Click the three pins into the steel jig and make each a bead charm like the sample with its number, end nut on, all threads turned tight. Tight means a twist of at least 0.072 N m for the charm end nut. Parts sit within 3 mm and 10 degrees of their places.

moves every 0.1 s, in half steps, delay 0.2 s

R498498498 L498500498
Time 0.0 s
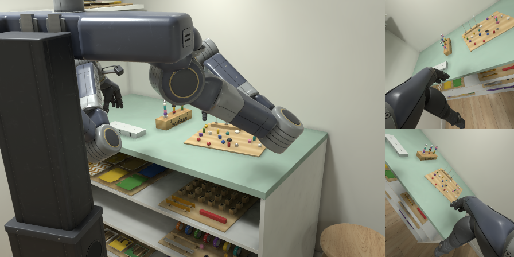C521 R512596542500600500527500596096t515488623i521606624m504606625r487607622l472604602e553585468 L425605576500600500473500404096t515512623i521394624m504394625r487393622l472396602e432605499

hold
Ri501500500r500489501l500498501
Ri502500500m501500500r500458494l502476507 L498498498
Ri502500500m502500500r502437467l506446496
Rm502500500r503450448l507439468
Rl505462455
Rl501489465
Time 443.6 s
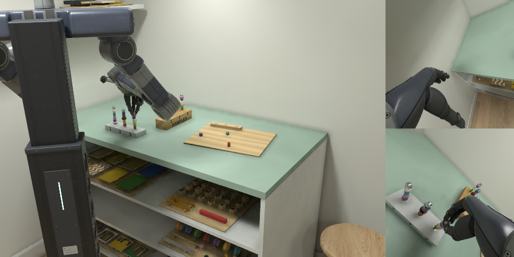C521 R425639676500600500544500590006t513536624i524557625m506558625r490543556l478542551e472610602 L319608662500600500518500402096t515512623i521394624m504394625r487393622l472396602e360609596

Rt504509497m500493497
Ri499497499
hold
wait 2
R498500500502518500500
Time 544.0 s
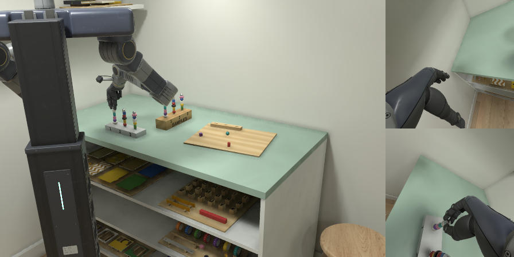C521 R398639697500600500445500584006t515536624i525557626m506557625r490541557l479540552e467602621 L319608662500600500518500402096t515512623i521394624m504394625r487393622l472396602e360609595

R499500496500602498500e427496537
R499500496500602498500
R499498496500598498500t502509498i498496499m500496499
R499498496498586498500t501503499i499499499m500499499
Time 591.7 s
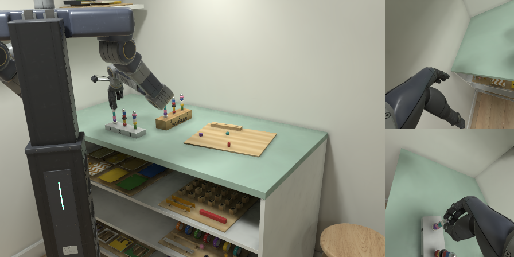C521 R398639697500600500466500594000t515539623i524560626m505547621r490541561l479540555e464605620 L319608662500600500518500402096t515512623i521394624m504394625r487393622l472396602e360609595

hold
Ri496479491l500501498
Rm501502501r499501499
R499500496t503522490i494479491r499501499
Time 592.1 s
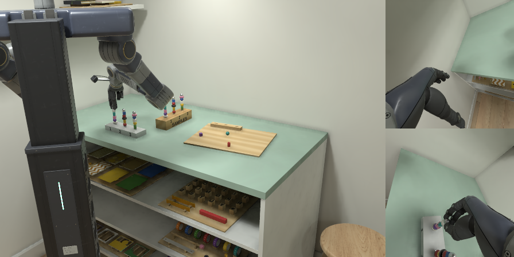C521 R398639697500600500466500594000t515539623i525560626m505546622r491541558l479540553e464605620 L319608662500600500518500402096t515512623i521394624m504394625r487393622l472396602e360609595

Ri493486495m500495497l500501499
Rt503521490i493484494m500493497r500501499
Rt502514494i498491497m500496499
Rt501509496i498495498m499498500
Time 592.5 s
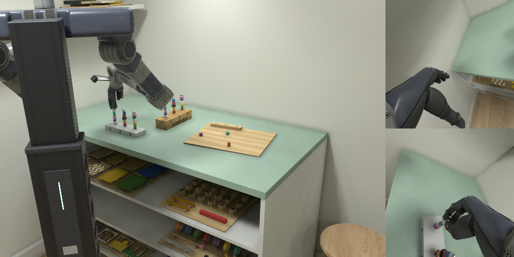C521 R398639696500600500466500594000t516548620i523551623m506545620r490542557l478541551e464605620 L319608662500600500518500402096t515512623i521394624m504394625r487393622l472396602e360608595

Rt499504499i498497499m499500501r500500501l500500501
R500500500t499500500i499497499m500502502r500499502l500499502
Rt500502500r500499503l501499503
Rt500503499m500501501
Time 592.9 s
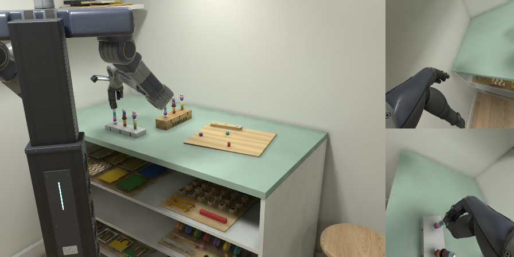C521 R398639696500600500466500594000t516548621i523552624m505544621r490543556l478541551e464604620 L319608662500600500518500402096t515512623i521394624m504394625r487393622l472396602e360609595

Rt500505498i499495498
R500498498t500506498i498494498m500500501
hold
Rt499501499i499497499m500502501
Rt498498500i500499500m500503502r500500501
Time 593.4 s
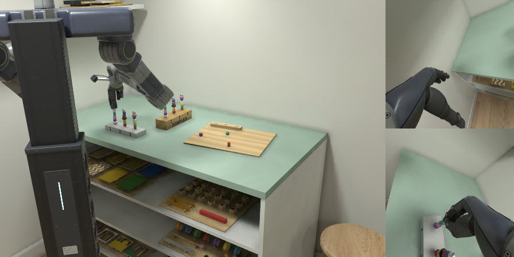C521 R398639696500600500466500594000t517548621i523551625m505544622r490542559l479540554e464604620 L319608662500600500518500402096t515512623i521394624m504394625r487393622l472396602e360608595

Rt498497500i500499500l500500501
Rt498499500r500500502
Rt498500499m500502501
Rt499501499i499497499
Rt499502498m499502501r500500499
Rt499496500i500502500m500507503r500499500l500499501
Rt498485502i501511501m499514503r500499503l501499503
Rt498476503i503518502m499524505r500498504l500499504
Rt498477503i501516501m499520504
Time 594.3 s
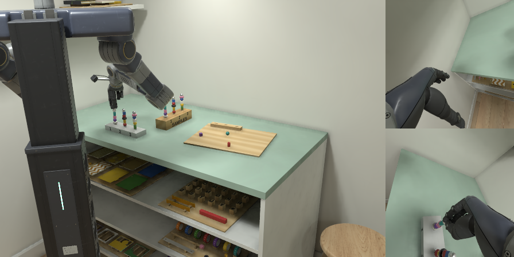C521 R398639696500600500466500594000t516546620i524552625m505544621r490541561l478540555e464604620 L319608662500600500518500402096t515512623i521394624m504394625r487393622l472396602e360609595

Ri501516500m501520503r500500502l500500502
Rt500496501i499511499m502519503
Ri498509499m503519503r500501501
R496500503m503519503
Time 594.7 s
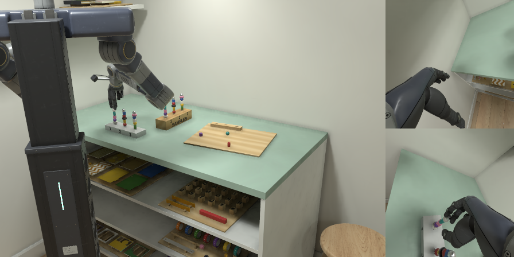C521 R398638696500600500466500594026t514523623i526567626m504560623r490540565l478539559e464604620 L319608662500600500518500402096t515512623i521394624m504394625r487393622l472396602e360608595

R496490503t500501500i496503499m503519503
R497478505i496500500m504519504
R503468510i495498500m504519503
R510462515t500501501i495494500m505518503
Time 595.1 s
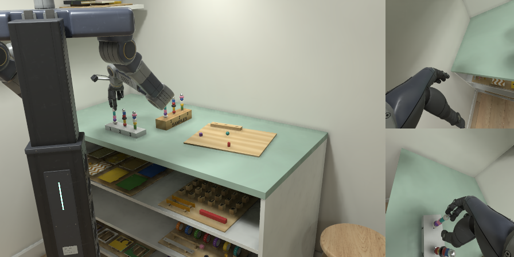C521 R399638695500600499466501594034t514522624i526576625m505566623r490540566l479539560e464604620 L319608662500600500518500402096t515512623i521394624m504394625r487393622l472396602e360608595

R510482502i500495500m500497500
Ri502496501m498488500
Rm497488499
R500500498
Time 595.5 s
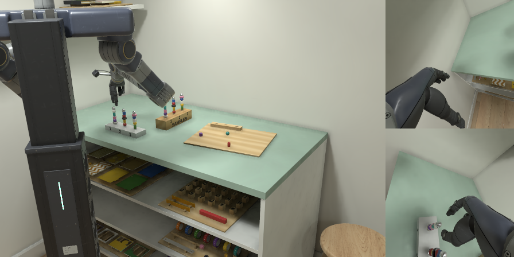C521 R400633698500600500466500594039t515523624i521572625m509583626r490540566l479539560e465602621 L319608662500600500518500402096t515512623i521394624m504394625r487393622l472396602e360608595

R498502498t500504500i500497500m499495499
R491510491t501504499m500498499
R484520484t501508498i500496499m500496499r500500498l500500498
R486526486t500502500i500499500m500499500r499500500l501500500
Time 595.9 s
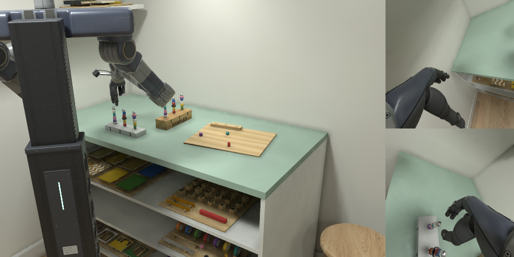C521 R400633698500600500466500594031t515524625i523569626m506570625r490540566l479539560e465603621 L319608662500600500518500402096t515512623i521394624m504394625r487393622l472396602e360609595

R493528491t500504499i500498499m500498499r500500499l500500499
R497520496t500497501i500500501m500499501r500500501l500500501
Rr500500501
Rm500500501
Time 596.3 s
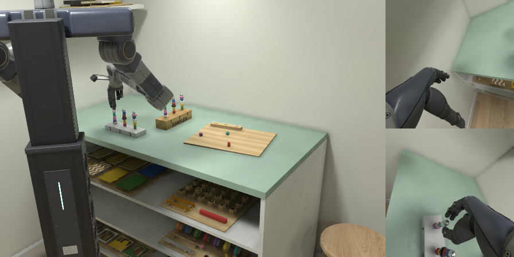C521 R398639695500600500466500594023t515529624i523566625m506567625r490540565l479539559e464605619 L319608662500600500518500402096t515512623i521394624m504394625r487393622l472396602e360609595

Rt500502500i500496500m500497500
Rt500505500i500493499m500494500
Ri500493499
Rt500504500i500494500m500494500
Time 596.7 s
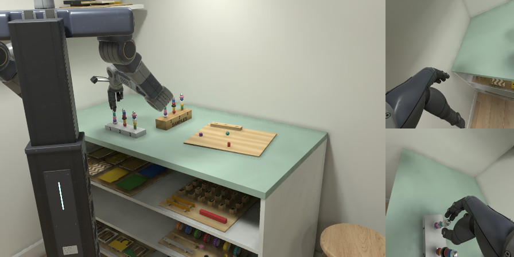C521 R398640695500600500466500594023t515527624i523566626m506566626r490540566l478539560e463606618 L319608662500600500518500402096t515512623i521394624m504394625r487393622l472396602e360609595

Rt500504500i500495500m500494500
R499498496t500504500i500501500m500494500
Rt500502500m500499499
Rt500504499i500496499m500498498
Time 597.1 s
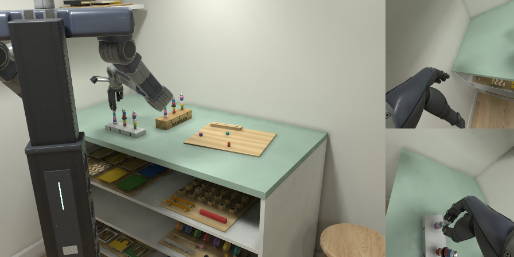C521 R398640695500600500466500594011t515533624i524558626m506559626r490540566l478539560e463606618 L319608662500600500518500402096t515512623i521394624m504394625r487393622l472396602e360609595

Rt500508497i499493498m500496497r500500497l501500497
Rt500504498i499495499m500496498
Rt500505498i499496499r500500497
Rt500506498m499496499r500500497l500500498
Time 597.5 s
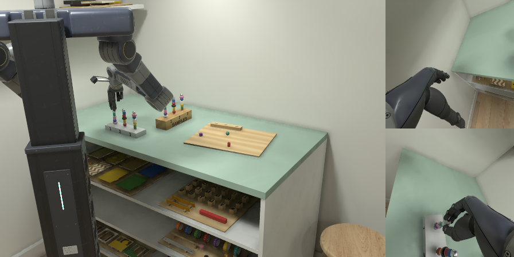C521 R398640695500600500466500594008t516535624i524558626m506558625r490540565l479539559e463606618 L319608662500600500518500402096t515512623i521394624m504394625r487393622l472396602e360609595

Rt500507498i499495499l500500498
Rr500500497l501501498
R500498498t501507498m500496498r500501497l501501498
Rt501508498l500501498
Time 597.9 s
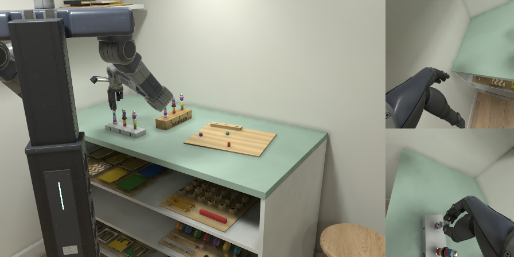C521 R398640695500600500466500594008t515534624i524557626m506557625r490540561l479539555e463606618 L319608662500600500518500402096t515512623i521394624m504394625r487393622l472396602e360609595

Rr500501497l500500498
Ri499495498l500500498
Rr500501498l500501498
Rt501509497
Rr499501499
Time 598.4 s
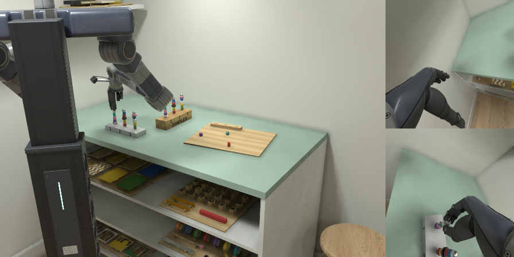C521 R398640695500600500466500594008t515534624i523557626m506557625r490541557l479540552e463606618 L319608662500600500518500402096t515512623i521394624m504394625r487393622l472396602e360609595

Rr499502499
R500496498
Ri499494498m500496498
Rt501510497
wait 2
R498496500t501512496i499493497m500495497
R496496503t501515495i498491497m500493497
R497496505
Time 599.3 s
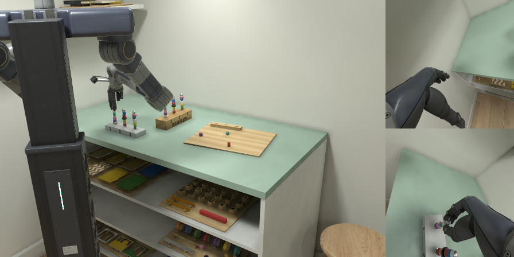C521 R398640695500600500466500594007t515535624i524557626m506557625r490543556l478542551e463606618 L319608662500600500518500402096t515512623i521394624m504394625r487393622l472396602e360609595

R496496503t501516495
R498500500
R500502498
R500504498
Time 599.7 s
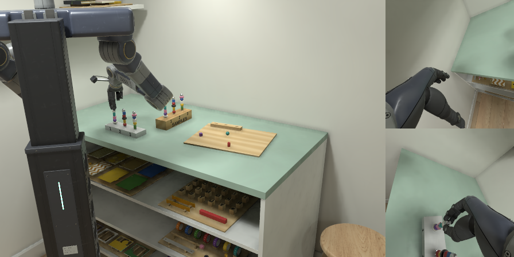C521 R397640697500600500466500594007t515535624i523557626m506557625r490543556l478542551e463605619 L319608662500600500518500402096t515512623i521394624m504394625r487393622l472396602e360609595

R500504498
R500500498
R500498498
hold
R499498496
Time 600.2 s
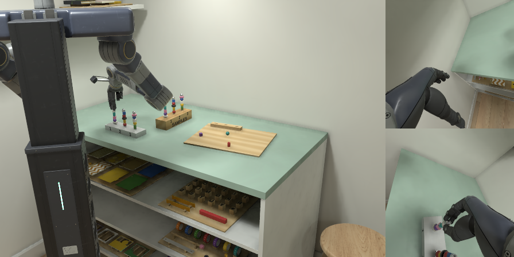C521 R397640697500600500466500594006t515535624i524557626m506557625r490543556l478542551e463605619 L319608662500600500518500402096t515512623i521394624m504394625r487393622l472396602e360609595

hold
hold
R500498498502526500500t502518493i498489495m499491496e489500508
R500498498502552498500t503524490i497486494m499488495
R498498498500560498500t503525489i497486494m499488494
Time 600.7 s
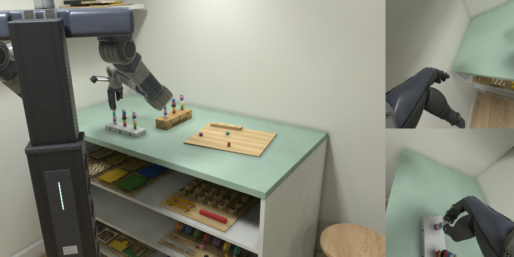C521 R398640697500600500469500595006t515535624i524557626m506557625r490543556l478542551e463605619 L319608662500600500518500402096t515512623i521394624m504394625r487393622l472396602e360609595

R498496498500560500500t504526489i497485494m499487494
R500496498500560500500
R500498498500560500500t506525489
R500498498502560498500e454486531
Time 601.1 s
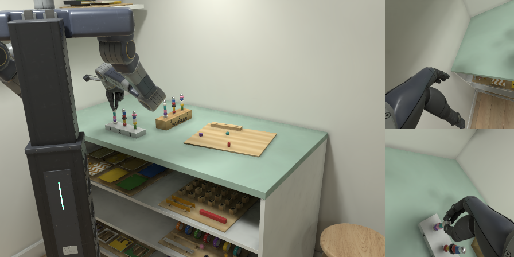C521 R397640697500600500514500599005t513536624i524555625m505556625r490543556l478542551e456607622 L319608662500600500518500402096t515512623i521394624m504394625r487393622l472396602e360609595

R498496498502560498500
R498498498500560500500
R500498498500560500500
R499498496500560500500
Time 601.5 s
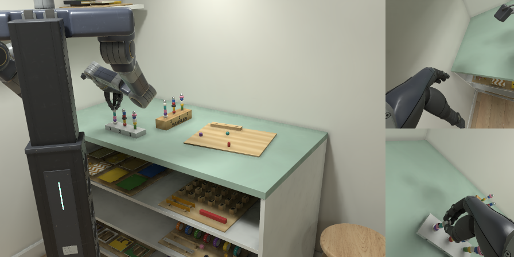C521 R397640697501600500557499582003t513537623i524556625m504555625r490543556l478542551e445605627 L319608662500600500518500402096t515512623i521394624m504394625r487393622l472396602e360609595

R499496496500556500500
R500496498500534500500
Rt507524490i496484493
hold
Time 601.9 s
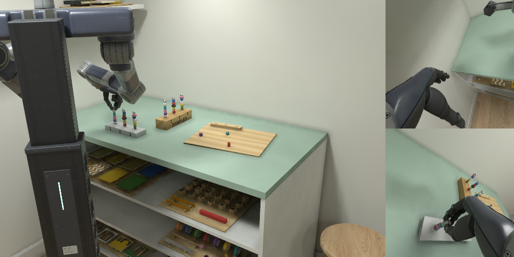C521 R397640697501600500586499551003t513537623i524556625m504555625r490543556l478542551e434601632 L319608662500600500518500402096t515512623i521394624m504394625r487393622l472396602e360609595

R500498498500500500500
hold
hold
Rt505519493i497487495m501492496
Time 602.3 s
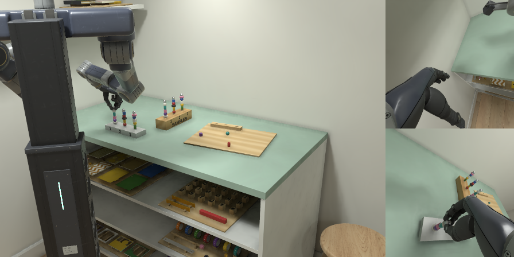C521 R397640697501600500587499550003t514537623i524556625m504555625r490543556l478542551e432601633 L319608662500600500518500402096t515512623i521394624m504394625r487393622l472396602e360609595

Rt502506498i499496499m501497499
Rt500499500i500501500m500501500
Rt500498500i499502500m499502500
Rt500497500i500503500m499503500
Rt500497500i500504500m499504500
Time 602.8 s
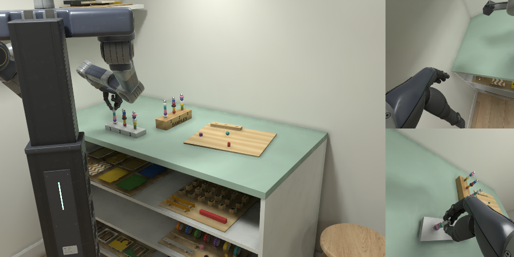C521 R397640697501600500587499550006t514536624i525557626m505556626r490543556l478542551e432601633 L319608662500600500518500402096t515512623i521394624m504394625r487393622l472396602e360609595

Rt501496500i499505499m501506500r500498504l500500503
Rr500499503l500499503
Ri499502500m502503500r500498507l501498506
Rr500499504
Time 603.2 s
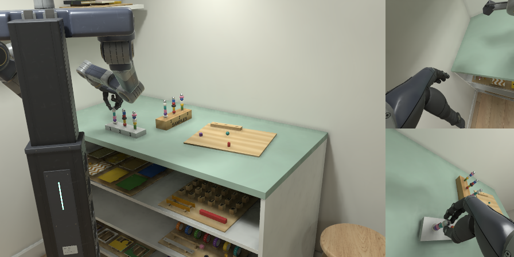C521 R397640697501600500587499550014t514532624i524562626m504560625r490543557l478542552e432601633 L319608662500600500518500402096t515512623i521394624m504394625r487393622l472396602e360609595

Rr500500504l500500503
Rt500500501r500500502l500500502
Rr500500502
hold
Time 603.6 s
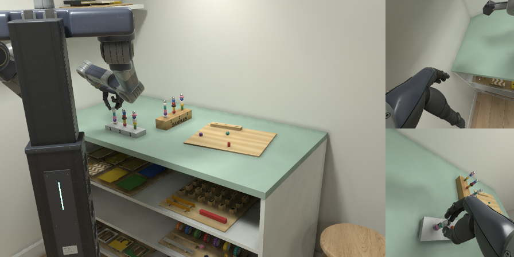C521 R397640697501600500587499550018t514530624i523564626m506563625r490541564l478540558e432601633 L319608662500600500518500402096t515512623i521394624m504394625r487393622l472396602e360609595

Rr500500501l501500501
R502498498500496500500t501499500i500501500m500501500r500499501e507496505
R502498498500476500500
R502496498500454500500r500499501
R503498495500434500500
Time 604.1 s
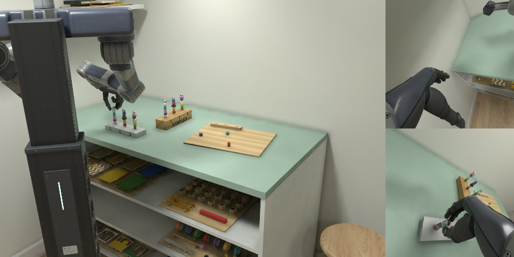C521 R397640697501600500585499553019t515530625i523564626m506564625r490541565l479539559e433600633 L319608662500600500518500402096t515512623i521394624m504394625r487393622l472396602e360609595

R503500495500420500500e570520467
R504498497500416500500
R502498498498418502500
R500498498500428502500
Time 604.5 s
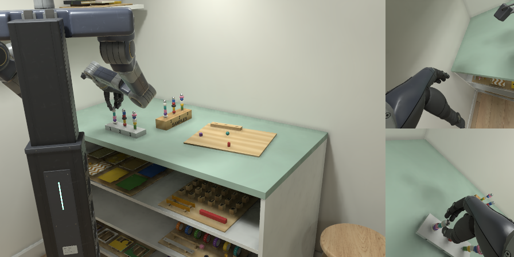C521 R398639697501600500546499589020t515529625i523565626m506564625r490540566l479540559e445605628 L319608662500600500518500402096t515512623i521394624m504394625r487393622l472396602e360608595

R500498498500442500500e542500482
R500500498500468500500
hold
R500498498
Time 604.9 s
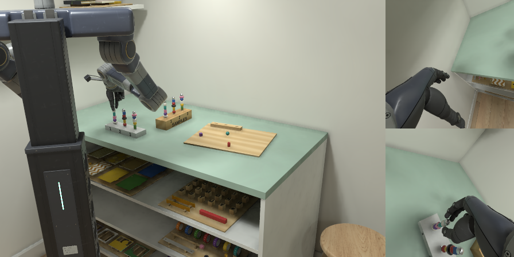C521 R398639697501600500498500600020t515529625i523565626m506564625r490540566l479540559e457607621 L319608662500600500518500402096t515512623i521394624m504394625r487393622l472396602e360608595

R500498498500500500500t500505500i500495500m500496500
Rt500506500i500494500m500495500
Rt500506500i500494500m500495500
Rt500505500i500493500m500495500
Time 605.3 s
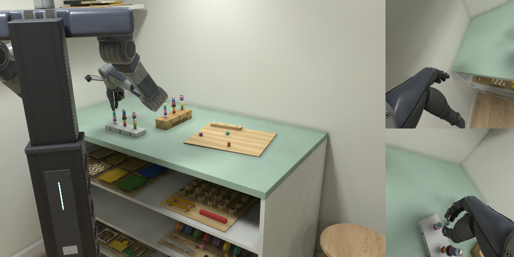C521 R398639697501600500496500600016t515531625i523562626m506562626r490540566l479540559e458606621 L319608662500600500518500402096t515512623i521394624m504394625r487393622l472396602e360608595

Rt500501500i500499500m500495500
Ri500499499m500495500
Rt500503499i500498499m500499500
Rt500509497i499492498m500498498r500500499
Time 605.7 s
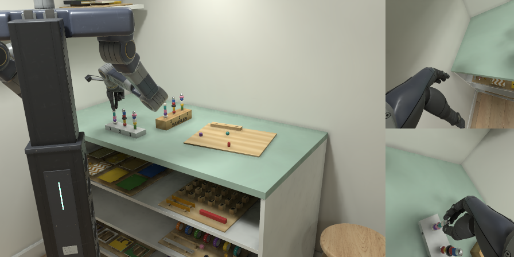C521 R398639697501600500496500600009t515534625i524559627m506557626r490540566l479540559e458606621 L319608662500600500518500402096t515512623i521394624m504394625r487393622l472396602e360608595

Rt501514496i498490498m500497498r500500497l500500497
Rm500496497
Ri498491497m500496498r500500497l501500497
Rr500500497l501501498
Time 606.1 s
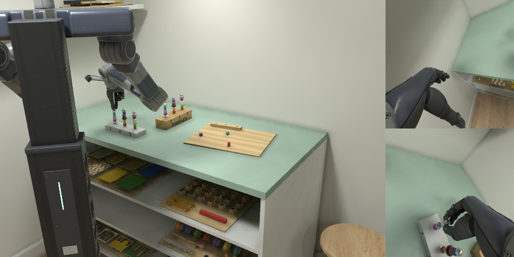C521 R398639697501600500497500600006t515536625i524558627m506556625r490540564l479540558e458606621 L319608662500600500518500402096t515512623i521394624m504394625r487393622l472396602e360609595

Rl501501498
Rt502513496i498491497r500500497l500500498
Rl500500498
Rr500501497l500500498
Rt502514495m500496498l500501498
R500498498500504500500t502517494i498489496m500494497l500501498
R500498498500530500500t504524490i497485494m499491495r500501499
